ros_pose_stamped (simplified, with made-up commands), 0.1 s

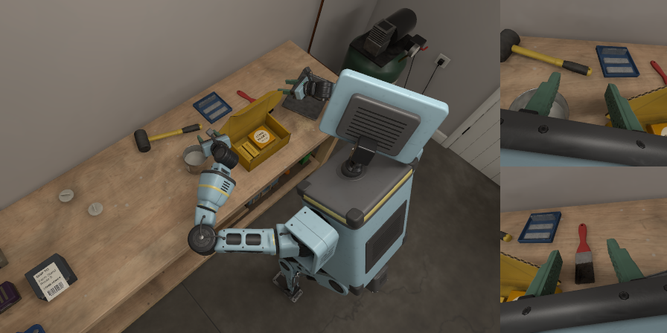R 629 -254 1072, 86 21 -47, 24 -97 0, 61. L 635 202 1075, 85 -23 -47, -27 -96 0, 60. Base. Camera -28 681 2234, 33 -38 -86, -67 -74 7
right_pose: {position: {x: 0.6286, y: -0.2537, z: 1.0720}, orientation: {x: -0.851, y: -0.103, z: -0.512, w: 0.062}}
right_gripper: {position: 0.0605}
left_pose: {position: {x: 0.6353, y: 0.2016, z: 1.0755}, orientation: {x: 0.848, y: -0.116, z: 0.513, w: 0.067}}
left_gripper: {position: 0.0601}
base: {forward: 0.0000, left: 0.0000, turn_left: 0.000}

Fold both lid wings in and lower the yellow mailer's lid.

right_pose: {position: {x: 0.6070, y: -0.2457, z: 1.0690}, orientation: {x: -0.850, y: -0.105, z: -0.511, w: 0.066}}
right_gripper: {position: 0.0625}
left_pose: {position: {x: 0.6135, y: 0.1933, z: 1.0725}, orientation: {x: 0.848, y: -0.119, z: 0.513, w: 0.070}}
left_gripper: {position: 0.0619}
